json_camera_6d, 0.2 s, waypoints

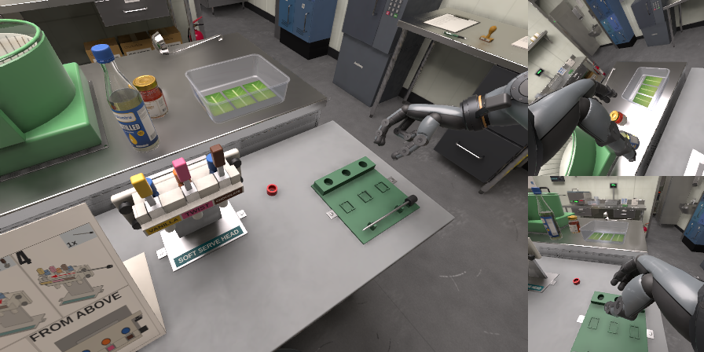R 277 -66 540, -54 69 48, -40 -71 58, 34, tips 17 22 124, 26 72 125, 6 72 125, -13 40 66. L -194 -297 344, 0 65 76, 0 76 -65, 96, tips 17 13 122, 29 -106 123, 6 -107 125, -18 -107 121. Base. Head 0 50. Camera 553, 0 -65 -76
{"right": {"position": [0.277, -0.066, 0.540], "rotation": [-0.742, -0.126, -0.659, -0.397, -0.709, 0.583], "gripper": 0.034, "thumb": [0.017, 0.022, 0.124], "index": [0.026, 0.072, 0.125], "middle": [0.006, 0.072, 0.125], "ring": [-0.013, 0.040, 0.066]}, "left": {"position": [-0.194, -0.297, 0.344], "rotation": [1.000, -0.001, -0.002, -0.001, 0.761, -0.649], "gripper": 0.096, "thumb": [0.017, 0.013, 0.122], "index": [0.029, -0.106, 0.123], "middle": [0.006, -0.107, 0.125], "ring": [-0.018, -0.107, 0.121]}, "base": [0.000, 0.000, 0.000], "head": [-0.001, 0.864]}

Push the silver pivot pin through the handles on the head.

{"right": {"position": [0.317, -0.040, 0.560], "rotation": [-0.671, -0.178, -0.720, -0.427, -0.701, 0.571], "gripper": 0.034, "thumb": [0.017, 0.022, 0.124], "index": [0.025, 0.072, 0.125], "middle": [0.006, 0.072, 0.125], "ring": [-0.013, 0.040, 0.066]}, "left": {"position": [-0.194, -0.297, 0.344], "rotation": [1.000, -0.001, -0.001, -0.001, 0.761, -0.649], "gripper": 0.096, "thumb": [0.017, 0.013, 0.122], "index": [0.029, -0.106, 0.123], "middle": [0.006, -0.107, 0.125], "ring": [-0.018, -0.107, 0.121]}, "base": [0.000, 0.000, -0.001], "head": [-0.001, 0.864]}
